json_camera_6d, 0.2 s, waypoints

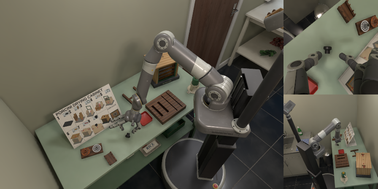R -96 247 1456, -29 78 55, -96 -27 -12, 54, tips 0 -40 176, 30 123 159, 0 38 178, -30 125 157. Base. Camera 1357, -1 -64 -77
{"arm": {"position": [-0.096, 0.247, 1.456], "rotation": [-0.058, 0.559, -0.827, -0.955, -0.272, -0.117], "gripper": 0.054, "thumb": [0.000, -0.040, 0.176], "index": [0.030, 0.123, 0.159], "middle": [0.000, 0.038, 0.178], "ring": [-0.030, 0.125, 0.157]}, "base": [0.000, 0.000, 0.000]}

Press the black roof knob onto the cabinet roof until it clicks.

{"arm": {"position": [-0.097, 0.252, 1.450], "rotation": [-0.086, 0.686, -0.722, -0.954, -0.266, -0.138], "gripper": 0.054, "thumb": [0.000, -0.040, 0.176], "index": [0.030, 0.125, 0.156], "middle": [0.000, 0.038, 0.178], "ring": [-0.030, 0.124, 0.157]}, "base": [0.000, 0.000, 0.001]}
